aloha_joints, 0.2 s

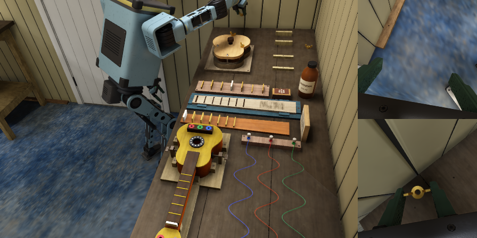R joints 122 10 -102 45 -90 61 27, 758 -108 1001, 48 10 -87, 20 -98 0, 41. L joints 25 3 26 26 -112 35 49, 260 272 361, 38 -36 -85, -70 -72 -1, 110. Torso joints 423. Base. Camera -680 -1447 1825, 40 63 -66, 79 -60 -10
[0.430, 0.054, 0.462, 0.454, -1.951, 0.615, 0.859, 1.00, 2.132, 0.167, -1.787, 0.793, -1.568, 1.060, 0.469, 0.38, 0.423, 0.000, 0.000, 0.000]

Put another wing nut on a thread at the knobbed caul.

[0.428, 0.053, 0.460, 0.459, -1.953, 0.615, 0.862, 1.00, 2.210, 0.231, -1.795, 0.931, -1.583, 1.118, 0.594, 0.29, 0.423, 0.000, 0.000, 0.000]
